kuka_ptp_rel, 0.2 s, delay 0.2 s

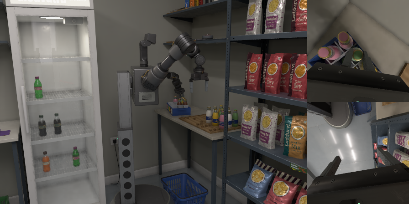R joints 148 40 -125 128 -69 37 -115, 398 -289 1203, -1 0 -100, 96 28 -1, 110. L joints 86 65 -107 42 -46 4 -68, 559 806 953, 39 31 -87, 62 -79 0, 29. Torso joints 787. Base. Camera -184 -2096 1499, 14 97 -20, 99 -15 -2

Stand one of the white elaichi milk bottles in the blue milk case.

R: PTP_REL {A1 0.05, A2 0.10, A3 -0.02, A4 0.06, A5 -0.02, A6 0.00, A7 -0.03}
L: PTP_REL {A1 0.10, A2 0.15, A3 0.04, A4 0.33, A5 -0.06, A6 -0.21, A7 0.05}
L: GRIP(51.8)
